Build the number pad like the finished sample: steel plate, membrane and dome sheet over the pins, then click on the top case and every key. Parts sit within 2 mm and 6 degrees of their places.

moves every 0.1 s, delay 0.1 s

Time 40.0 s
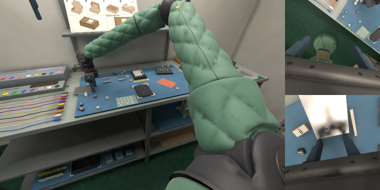C537 R420615411500600500481500598053e532506388 L412512340500600500577500563110e347487236

R500496498
R503491499
R503486499
R500484499500500500540
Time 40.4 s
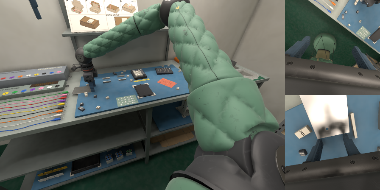C537 R420614411500600500481500598053e533506388 L412512340500600500577500563110e347487236

R489487496500500500540e488509503
R475490494500500500540e481526509
R466494492500500500522e477542514
R475497495e482535511
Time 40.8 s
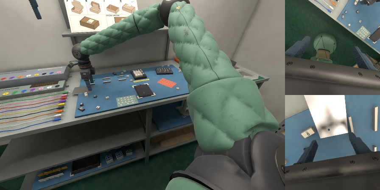C537 R415609410500600500481500598092e532508389 L412512340500600500577500563110e347487236

Re489519505
hold
hold
hold
